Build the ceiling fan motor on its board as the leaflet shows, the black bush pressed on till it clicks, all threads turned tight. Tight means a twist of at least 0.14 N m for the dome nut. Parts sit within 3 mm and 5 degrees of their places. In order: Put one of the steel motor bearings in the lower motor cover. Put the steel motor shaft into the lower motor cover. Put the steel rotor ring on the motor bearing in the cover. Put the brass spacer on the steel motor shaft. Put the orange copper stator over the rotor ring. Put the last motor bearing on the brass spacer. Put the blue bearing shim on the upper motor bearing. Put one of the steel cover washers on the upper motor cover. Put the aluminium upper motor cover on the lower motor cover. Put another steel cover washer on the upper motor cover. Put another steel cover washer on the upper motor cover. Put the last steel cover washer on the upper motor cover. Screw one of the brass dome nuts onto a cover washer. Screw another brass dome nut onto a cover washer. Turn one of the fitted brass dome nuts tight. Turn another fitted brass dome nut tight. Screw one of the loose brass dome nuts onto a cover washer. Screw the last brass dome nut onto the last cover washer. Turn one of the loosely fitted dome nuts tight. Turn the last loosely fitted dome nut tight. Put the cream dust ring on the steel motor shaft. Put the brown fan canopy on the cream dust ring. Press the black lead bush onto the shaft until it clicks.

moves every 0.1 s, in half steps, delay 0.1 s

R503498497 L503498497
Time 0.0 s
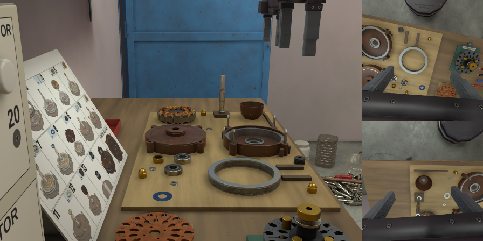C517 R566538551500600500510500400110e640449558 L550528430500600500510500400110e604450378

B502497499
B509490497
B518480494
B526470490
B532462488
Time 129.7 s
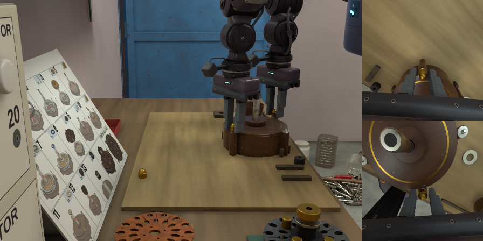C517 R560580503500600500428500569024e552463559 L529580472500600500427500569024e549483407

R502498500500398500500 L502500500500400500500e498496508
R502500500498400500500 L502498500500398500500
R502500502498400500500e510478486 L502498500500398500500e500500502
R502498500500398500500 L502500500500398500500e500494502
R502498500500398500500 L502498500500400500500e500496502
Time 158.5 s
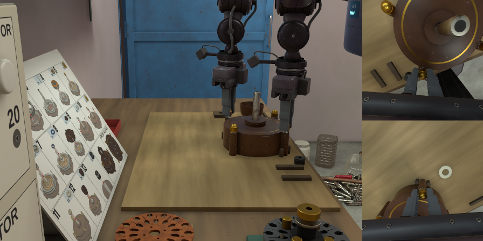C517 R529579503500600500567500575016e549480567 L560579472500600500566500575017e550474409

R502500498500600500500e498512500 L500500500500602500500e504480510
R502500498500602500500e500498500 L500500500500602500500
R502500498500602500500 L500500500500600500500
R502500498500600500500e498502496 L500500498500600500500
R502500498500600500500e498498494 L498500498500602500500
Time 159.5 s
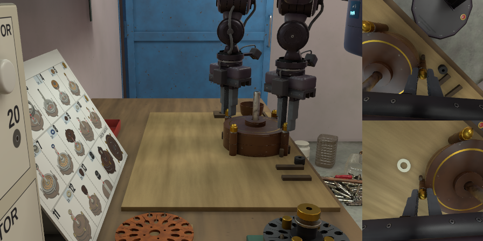C517 R529579503501600500550500413016e549483568 L560579472501600500550499414016e552462416

R502500498500508500500 L498500500500508502500
R502500500500466500500 L498500500500464502500
R502500500500430500500 L502500500500430500500e496516490
R502498500500408500500 L504498500500408500500
R504496500500400500500e502472494 L504498500500400500500
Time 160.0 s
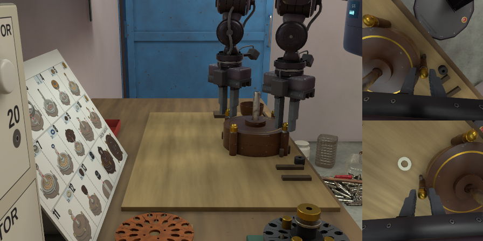C517 R529580503501600501579500439024e549481567 L560580472500600500580500440025e552465414

R504498500498398500500 L502500498500400502500
R502500500500398500500 L502500500500400502500e496518488
R500500500500400500500 L502498500500398500500
R500498500500400500500e502474486 L502498500500398500500
R502498500500398502500 L502500500500400500500
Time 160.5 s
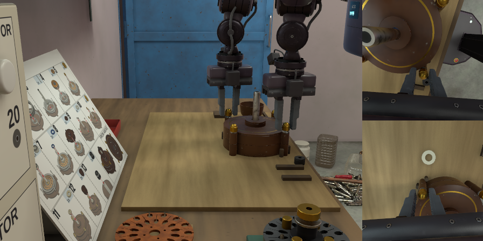C517 R529580503501600500597499522024e550476565 L560579472500600500597500523025e551470411

R504498500500398502500 L504500500500400500500
R504498500500398500500e504474484 L502500500500398502500e496518492
R502498500500400500500 L502498500500398502500
R502498500500400500500 L504498500500398500500
R502500502500400500500 L504500500500400500500
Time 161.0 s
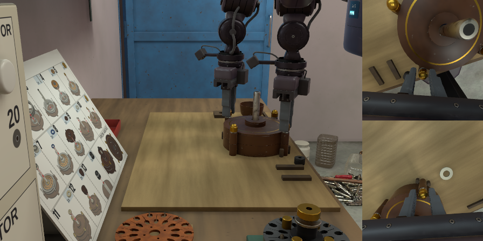C517 R529580503500600500536500593024e551468561 L560579472500600500535500594025e550475408

R500500500500398500500e502492492 L502500500500400500500e498516494
R502498500500398500500e498504500 L502500500500398500500
R502498500500400500500 L502500500500398500500
R502500500500400500500e498504500 L502498502500400500500
R502498500500398500500 L502498500498400500500e498510498
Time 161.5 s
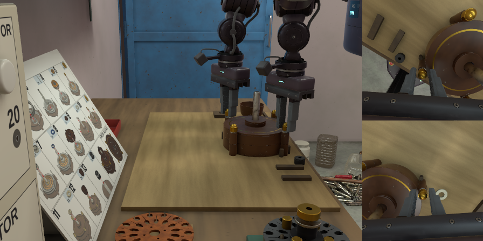C517 R529580503500600500435500576024e551466559 L560580472500600500435500576025e549482406

R502498502500398500500e500502502 L502500500498398500500e500492506
R502498500500400500500 L502498500500398500500
R502500500500400500500e498504500 L502498500500398500500e500510494
R502498500500398500500e498506502 L502500500500400500500e500496502
R502500500500398498500e498510504 L502500500500400500500e498488506
